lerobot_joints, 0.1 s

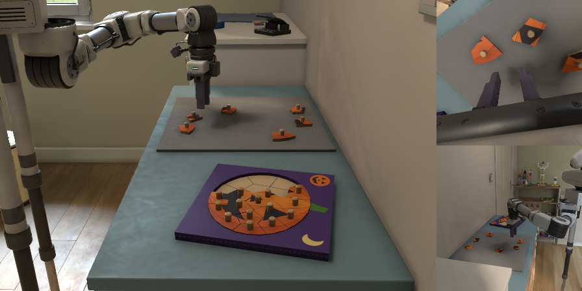R joints -64 95 77 126 77 97 149, 614 1 859, -1 0 -100, 54 84 -1, 32. Torso joints 507. Base. Camera 342 -1174 1229, 24 89 -38, 96 -26 -1
{"j1.pos": -64.0, "j2.pos": 95.3, "j3.pos": 76.7, "j4.pos": 126.4, "j5.pos": 77.3, "j6.pos": 97.4, "j7.pos": 149.2, "grip.pos": 29, "t1.pos": 506.6, "forward.pos": 0.0, "left.pos": 0.0, "turn_left.pos": 0.0}

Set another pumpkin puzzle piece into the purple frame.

{"j1.pos": -71.1, "j2.pos": 93.7, "j3.pos": 77.0, "j4.pos": 127.8, "j5.pos": 78.8, "j6.pos": 98.2, "j7.pos": 154.6, "grip.pos": 29, "t1.pos": 506.6, "forward.pos": -0.2, "left.pos": 0.1, "turn_left.pos": 0.0}
